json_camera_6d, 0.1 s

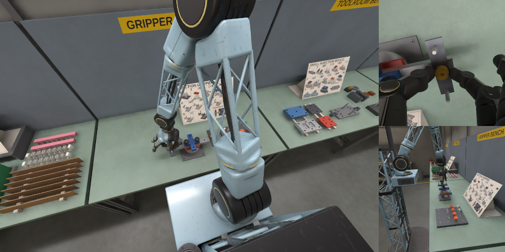R -115 118 885, -3 59 81, -100 -1 -3, 21, tips 0 -23 176, 30 95 176, 0 21 178, -30 108 171. Base. Head -17 54. Camera 921, 0 -59 -81
{"arm": {"position": [-0.115, 0.118, 0.885], "rotation": [0.004, 0.810, -0.586, -1.000, -0.014, -0.028], "gripper": 0.021, "thumb": [0.000, -0.023, 0.176], "index": [0.030, 0.095, 0.176], "middle": [0.000, 0.021, 0.178], "ring": [-0.030, 0.108, 0.171]}, "base": [0.000, 0.000, 0.000], "head": [-0.296, 0.941]}

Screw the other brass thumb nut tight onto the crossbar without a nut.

{"arm": {"position": [-0.115, 0.118, 0.885], "rotation": [0.263, 0.782, -0.565, -0.964, 0.195, -0.180], "gripper": 0.021, "thumb": [0.000, -0.023, 0.175], "index": [0.030, 0.094, 0.176], "middle": [0.000, 0.021, 0.178], "ring": [-0.030, 0.108, 0.170]}, "base": [0.000, 0.000, 0.000], "head": [-0.295, 0.941]}
